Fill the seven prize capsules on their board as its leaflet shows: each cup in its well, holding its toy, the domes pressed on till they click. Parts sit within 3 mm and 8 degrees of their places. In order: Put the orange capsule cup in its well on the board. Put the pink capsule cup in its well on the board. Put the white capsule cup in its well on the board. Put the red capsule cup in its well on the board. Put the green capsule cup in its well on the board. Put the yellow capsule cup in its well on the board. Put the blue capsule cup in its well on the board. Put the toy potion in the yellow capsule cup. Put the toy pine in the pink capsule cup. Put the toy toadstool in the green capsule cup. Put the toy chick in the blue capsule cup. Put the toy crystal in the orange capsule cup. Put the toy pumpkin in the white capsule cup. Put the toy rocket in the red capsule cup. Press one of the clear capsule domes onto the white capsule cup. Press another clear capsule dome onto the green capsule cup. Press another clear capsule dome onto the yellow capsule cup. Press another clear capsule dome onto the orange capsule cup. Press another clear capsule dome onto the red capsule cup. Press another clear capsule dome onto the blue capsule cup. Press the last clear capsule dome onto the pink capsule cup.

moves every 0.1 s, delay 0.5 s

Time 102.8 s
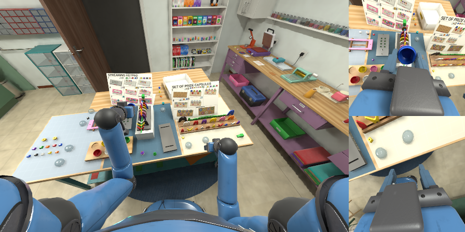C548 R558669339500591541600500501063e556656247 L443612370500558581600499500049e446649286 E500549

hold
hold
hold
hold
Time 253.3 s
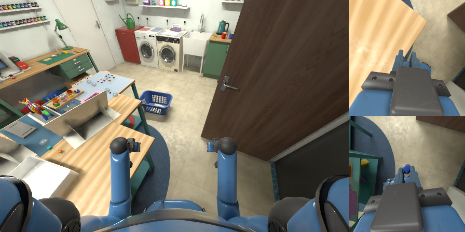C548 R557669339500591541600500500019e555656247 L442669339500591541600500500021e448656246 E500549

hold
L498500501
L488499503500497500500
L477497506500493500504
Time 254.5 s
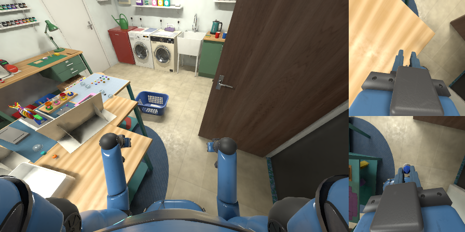C548 R557669339500591541600500500019e555656246 L425667344494591540599500516023e446656254 E500549

L449494505500490500500
L448495501500490500503
L448495497500490501500
L449495493500490501503
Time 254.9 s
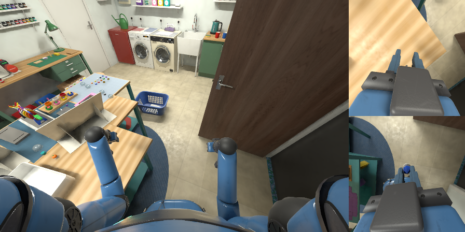C548 R557669339500591541600500500019e555656246 L403665349487592538595500533034e440655265 E500549

L450495489500490500500
L451495486500491500503
L451495485500491501500
L451495484500491501500
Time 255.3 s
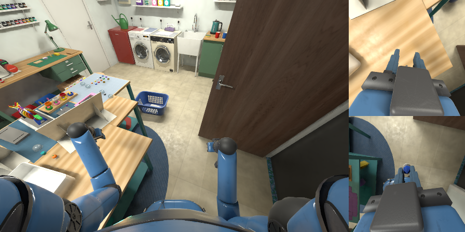C548 R557669339500591541600500500019e555656246 L380663351482592535589500546040e431651274 E500549

L452495483500491500500
L452495482500491500500
L452495482500492500500
L452495483499493501500
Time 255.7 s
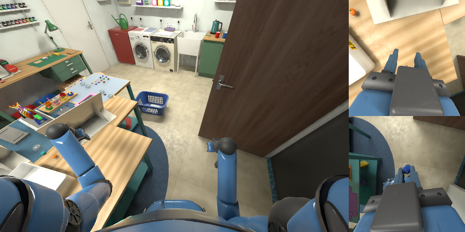C548 R557669339500591541600500500019e555656246 L358661346477592532581499559046e421648277 E500549

L454496484499493501500
L458496485500494500500
L466496488500495500500
L476497491500497501500
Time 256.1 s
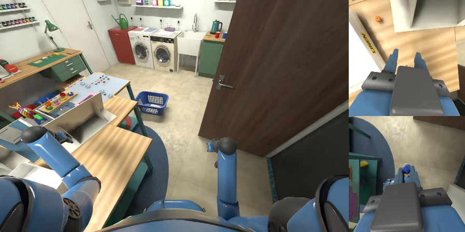C548 R557669339500591541600500500019e555656246 L336659338474592529572499569046e410643279 E500549

L488498495500498501500
L497499499
hold
hold
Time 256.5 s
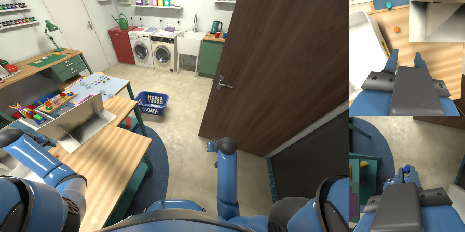C548 R557669339500591541600500500019e555656246 L317657331471592526566499576046e398636279 E500549

hold
hold
L500500501
hold
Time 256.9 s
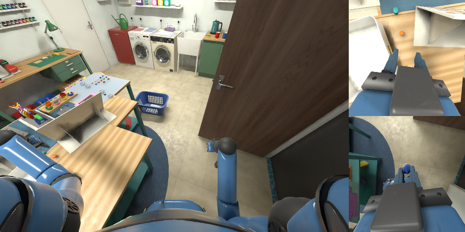C548 R557669339500591541600500500019e555656246 L312657330470592525564500577046e394633279 E500549

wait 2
R500502500 L500502500
R500507500e500507500 L500507500e500507500
R500514500e500516501 L500514500e500515500
R500520500e500521500 L500521500e500521500
